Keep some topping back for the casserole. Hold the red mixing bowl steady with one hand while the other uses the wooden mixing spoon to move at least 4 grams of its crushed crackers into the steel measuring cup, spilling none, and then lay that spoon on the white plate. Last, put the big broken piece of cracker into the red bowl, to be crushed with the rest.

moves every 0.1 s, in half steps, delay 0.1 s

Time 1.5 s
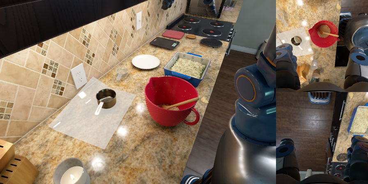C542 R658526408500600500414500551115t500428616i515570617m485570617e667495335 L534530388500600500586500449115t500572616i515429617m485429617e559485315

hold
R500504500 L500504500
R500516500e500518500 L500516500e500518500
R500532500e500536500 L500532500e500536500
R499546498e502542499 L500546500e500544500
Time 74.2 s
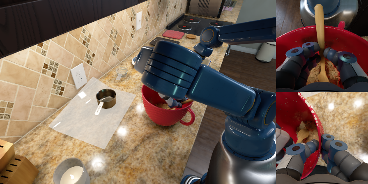C542 R543609396457590496552529580000t500484615i515506618m485506619e616537343 L537613365565564460448499415006t500515615i515486617m485486617e510544318

hold
hold
hold
hold
hold
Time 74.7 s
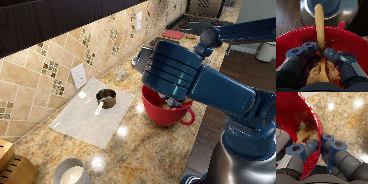C542 R543609396457590496552529580000t500484615i515506618m485506619e616537343 L537613365565564460448499415006t500515615i515486617m485486617e510544318

hold
hold
hold
hold
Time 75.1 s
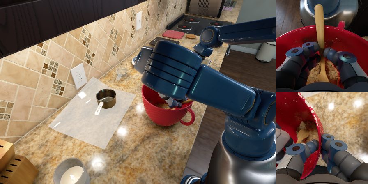C542 R543609396457590496552529580000t500484615i515506618m485506619e616537343 L537613365565564460448499415006t500515615i515486617m485486617e510544318

hold
hold
hold
Ri501496498m501497499
hold
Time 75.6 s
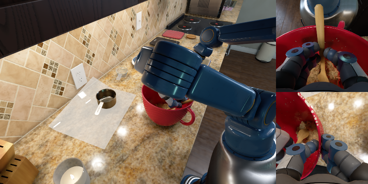C542 R543609396457590496552529581000t500484615i515505618m485506619e616537343 L537613365565564460448499415006t500515615i515486617m485486617e510544318

hold
hold
hold
hold
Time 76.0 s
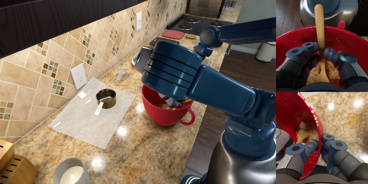C542 R543609396457590496552529580000t500484615i515506619m485506619e615537343 L537613365565564460448499415006t500515615i515486617m485486617e510544318

hold
hold
hold
hold
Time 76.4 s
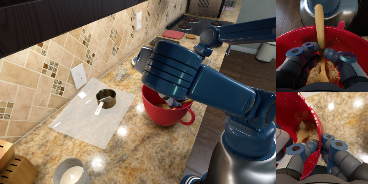C542 R543609396457590496552529580000t500484615i515506619m485506619e615537343 L537613365565564460448499415006t500515615i515486617m485486617e510544318

hold
hold
hold
hold
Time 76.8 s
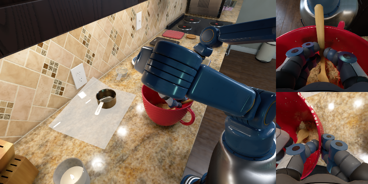C542 R543609396457590496552529580000t500484615i515506619m485506619e615537343 L537613365565564460448499415006t500515615i515486617m485487617e510544318

hold
hold
hold
hold
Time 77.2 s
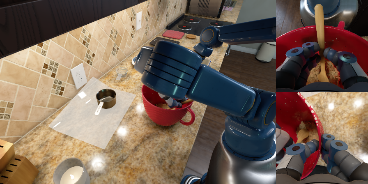C542 R543609396457590496552529580000t500484615i515506619m485506619e615537343 L537613365565564460448499415006t500515615i515486617m485486617e510544318

hold
L501500502503494498500
L501500502509490495500
L501500502512484493500
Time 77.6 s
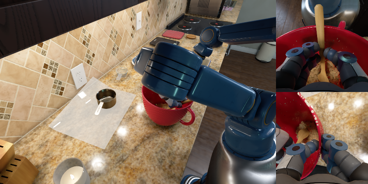C542 R543609396457590496552529580000t500484615i515506619m485506619e615537343 L537613365567564463450502413006t500515615i515486617m485487617e510544317

L503500500514480492500
L504500502515478491500
Rt500510494i500495497 L502500503515478491500
L502500503515478491500
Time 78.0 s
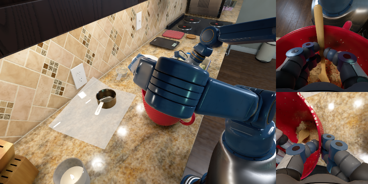C542 R543609396457590496552529580000t500484615i516506619m485506619e616537343 L538613366575563480464514408005t500515615i515486617m485487617e512547308

L502500503515478491500t500494497i500505498
L504500502515480491500
L504500502514482492500
L501500502511484494500
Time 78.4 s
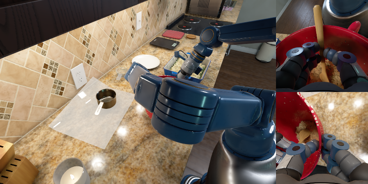C542 R543609396457590496552529581000t500484615i515506619m485506619e616537343 L538613366581558500481527406004t500514615i515487617m485488617e514551299

L501500502508490497500
hold
Lm500505497
hold
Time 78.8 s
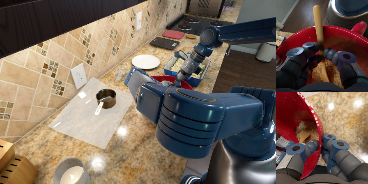C542 R543609396457590496552529581000t500484615i515507619m485506619e616537343 L538613367582556508487532406004t500514615i515487617m485488616e515553294

hold
L502500499500498500500
Lt500496498i500504498m500504498
L502500499500500500500t500498499i500502499m500501499
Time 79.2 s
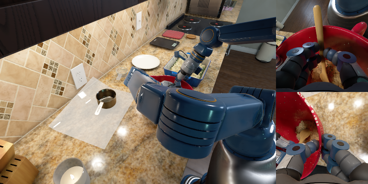C542 R543609396457590496552529581000t500484615i515506619m485506619e615537343 L538613366582556508488532406004t500514615i515487617m485488616e515553294

Lt500501500i500499500m500499500
Ri500493496 Lm500499500
Lt500502500i500498500m500498500
Lt500503500i500497500m500498500
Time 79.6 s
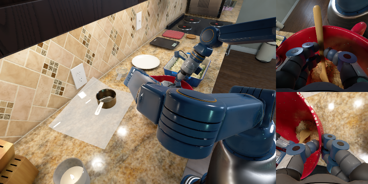C542 R543609396457590496552529581000t500484615i515506619m485506619e616537343 L538613366582556508488532406007t500515615i515485617m485487617e515553294

Lt500506500i500494500m500494500
Lt500512500i500487500m500488500
L500500500t500516501i500485500m500484500
Lt500518501i500483501m500483501
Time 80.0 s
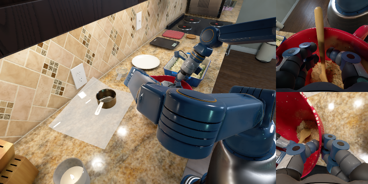C542 R543609396457590496552529580000t500484615i515507619m485506619e615537343 L538613366582556508488532406021t500523615i515478617m485480616e515553294

Lt500519500i500483500m500483501
Lt500517499m500486500
Lt500514499m500491500
Lt500511499
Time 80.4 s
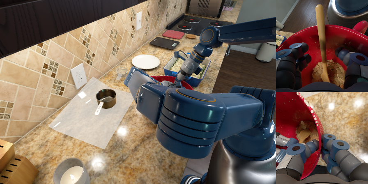C542 R543609396457590495552529581000t500484615i515506619m485506619e615537343 L538613367582556508488532406056t500541616i515462617m485463617e515553294

Lt500508499
hold
hold
L491492495t500504500
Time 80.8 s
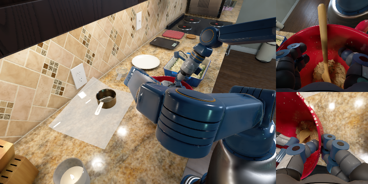C542 R543609395457590495552529581000t500484615i515506618m485506619e615537343 L538613367582556508487532406064t500546615i515459617m485460617e515553294

L478484494t500502500
L472476494497504502500t500501500
L472470494495508506500
L476466496491514512500t500499500
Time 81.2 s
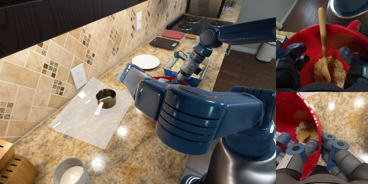C542 R543609395457590496552529581000t500484615i515506618m485506619e615537343 L534609366582558505485530406065t500547615i515459617m485460617e515552295

L482466496488518517500t500498500
L485464497488520520500t500497500
L485462497488522520500t500497500
L485464497486522518500t500497500
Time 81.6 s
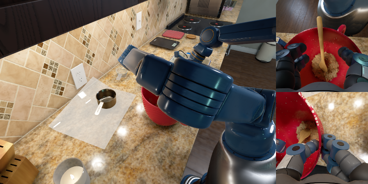C542 R543609396457590496552529581000t500484615i515506619m485506619e615537343 L529601365573568490469520407063t500545615i515459617m485460617e517544301

L488470497487520515500
Ri500493496m500498499 L490476497491514512500
L494482499495510509500
hold
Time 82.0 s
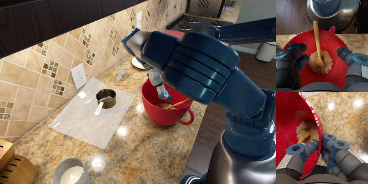C542 R543609396457590496552529580000t500484615i515506619m485506619e615537343 L527595365563574475455508411061t500543615i515459617m485460617e519537308

L498498501498502501500
hold
hold
hold
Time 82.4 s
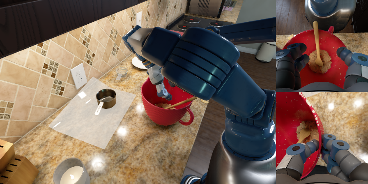C542 R543609396457590496552529580000t500484615i515506619m485506619e615537343 L526595365561574473454506412061t500543615i515459617m485460617e519536309

Lt500500501
Lt500505503i500494502m500494502
Lt500516504i500486503m500485503
Lt500524501i500478502m500478502
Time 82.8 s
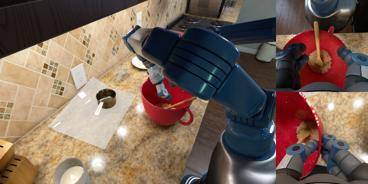C542 R543609396457590496552529580000t500484615i515506619m485506619e615537343 L526595365561574473454506412066t500545617i515457618m485457618e519536309

Lt500522498i500479499m500478499
Lt500514497i500482497m500482497
Lt500508497
Lt500505498
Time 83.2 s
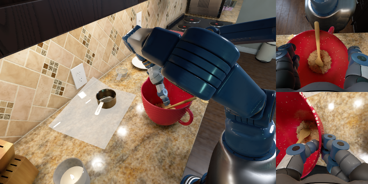C542 R543609396457590496552529580000t500484615i515506619m485506619e615537343 L526595365561574473454506412112t500568617i515434619m485434619e519536309

hold
hold
hold
hold
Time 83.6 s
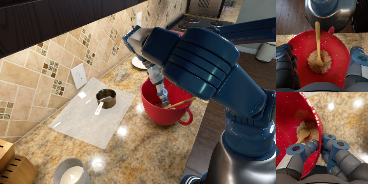C542 R543609396457590496552529580000t500484615i515506619m485506619e615537343 L526595365561574473454506412115t500572615i515430617m485430618e519536309

Ri500492495
Lt500499501i500502500m500501500
Lt500493501i500507500m500507500
Lt500487500i500512500m500512500
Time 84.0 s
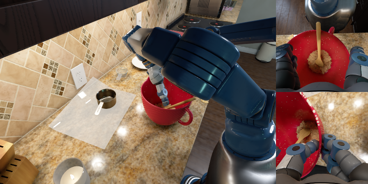C542 R543609396457590496552529580000t500484615i515507619m485506619e615537343 L526595365561574473454506412115t500572616i515431618m485431618e519536309

Li500511500m500511500
Lt500491499i500511499m500510499
Lt500490499i500511499m500510499
Lt500489499i500511499m500511499
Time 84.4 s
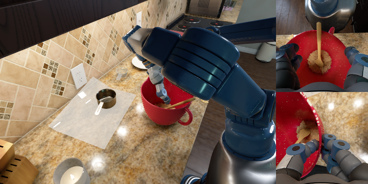C542 R543609396457590496552529580000t500484615i515507619m485506619e615537343 L526595365561574473454506412092t500558616i515445617m485444618e519536309

Lt500488498i500512497m500512497
Lt500488496i500513495m500513495
Lt500487493i500514493m500513493
Lt500487493i500513494m500513494
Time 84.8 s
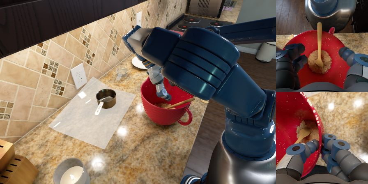C542 R543609396457590496552529580000t500484615i515507619m485506619e615537343 L526595365561574473454506412064t500545614i515459614m485458614e519536309

Lt500488495i500512496m500512496
Lt500488498i500511499m500511499
Lt500489499i500512499m500511499
Ri500490495m500499500 Lt500495500i500501500m500502500
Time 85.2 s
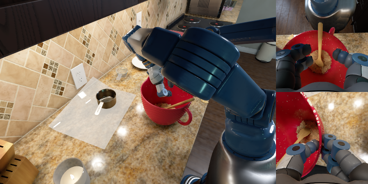C542 R543609396457590496552529580000t500484615i515507619m485506619e615537343 L526595365561574473454506412037t500531608i515472610m485471610e519536309

Lt500495498i500504498m500504498
Lt500497500i500504500m500504500
Lt500497499i500502499m500502499
Lt500494497i500505498m500505498
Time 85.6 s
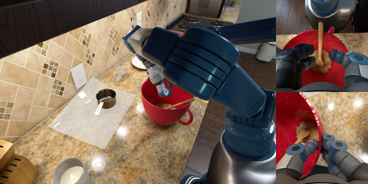C542 R543609396457590496552529580000t500484615i515506619m485507619e616537343 L526595365561574473454506412026t500525607i515477609m485476609e519536309

Lt500497500i500502500m500503500
Lt500498499i500502499m500502499
Lt500501502i500499501m500499501
Lt500500501i500500501m500500501
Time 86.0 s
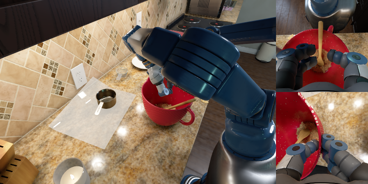C542 R543609396457590496552529580000t500484615i515505618m485507619e616537343 L526595365561574473454506412020t500522606i515479608m485479608e519536309

Lt500497499i500502499m500502499
Ri500492496m501497499 Lt500501501i500499501m500499501
Lt500498500i500501500m500501500
Lt500501501i500500501m500500501
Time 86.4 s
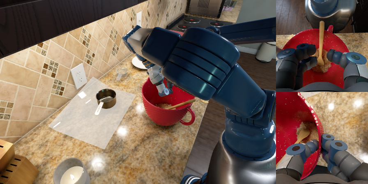C542 R543609396457590496552529580000t500484615i515505618m485507619e616537343 L526595365561574473454506412020t500521607i515479609m485479609e519536309

hold
hold
hold
L503502500497502500500
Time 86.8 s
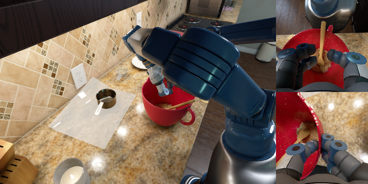C542 R543609396457590496552529580000t500484615i515505618m485506619e616537343 L526595365561574473454506412020t500521608i515479609m485479609e519536309

L504506502497504500500
L504506505497506500500
L504506505494506499500
L505508506494506499500
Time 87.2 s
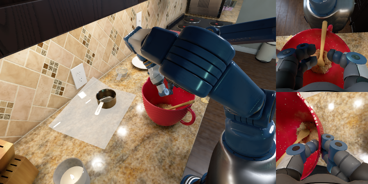C542 R543609396457590496552529580000t500484615i515505618m485506619e616537343 L527596366561573469451504413020t500522608i515479609m485479609e518536311

L505510506494506499500
L506510505493508498500
L508510507493508498500
L506510508493508501500
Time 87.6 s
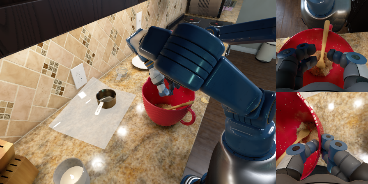C542 R543609396457590496552529580000t500484615i515505618m485506619e616537343 L528598367560571462446501416020t500522608i515479609m485479609e517536316

L506510508493510501500
L506510508493510498500
L506510508493508498500
L508512507494508499500
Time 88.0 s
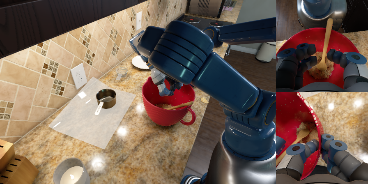C542 R543609396457590496552529580000t500484615i515505618m485506619e616537343 L530600369558568454440497420020t500522608i515479609m485479609e514537322

L508512507494508499500
L506512505494506499500
L505512504494506499500
L505512504494506499500
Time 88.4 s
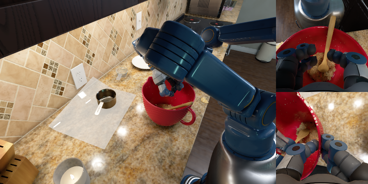C542 R543609396457590496552529580000t500484615i515505618m485506619e616537343 L531603370555565448436494423020t500522608i515479609m485479609e513539327

L506512501496504501500
L506512501497504500500
L506512501
L504512499499502498500
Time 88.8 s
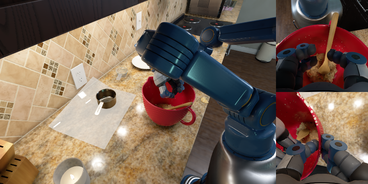C542 R543609396457590496552529580000t500484615i515505618m485506619e616537343 L532606370554563444433491426020t500522608i515479609m485479609e511540330

L503510498
L503510498
L503510498
Ri500493496m499498499 L503508498
